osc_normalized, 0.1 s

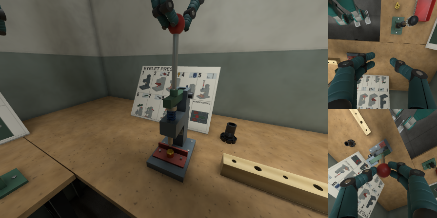R 456 40 359, 0 0 -100, -72 70 0, 24, tips 0 -20 145, 12 20 146, -12 23 147. L 337 328 338, 1 -2 -100, 25 97 -1, 33, tips 0 25 145, 12 -24 147, -12 -25 147. Base. Head 11 23. Camera 194 18 282, 90 17 -39, 19 -98 0

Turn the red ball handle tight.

[-0.005, 0.000, -0.001, 0.002, -0.006, -0.312, 0.85, 0.000, 0.000, 0.000, 0.000, 0.000, 0.000, 0.000, 0.000, 0.000, 0.000, 0.000, 0.000, 0.000, 0.000, 0.000, 0.48, 0.000, 0.000, 0.000, 0.000, 0.000, 0.000, 0.000, 0.000, 0.000, 0.000, 0.000, 0.000, 0.000, 0.000]
